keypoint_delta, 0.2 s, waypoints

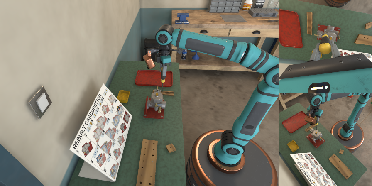R 113 586 839, 0 100 0, 23 0 -97, 31. Camera 871, -3 66 75, 100 4 0

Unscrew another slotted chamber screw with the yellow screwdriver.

R500500501483501476520500518
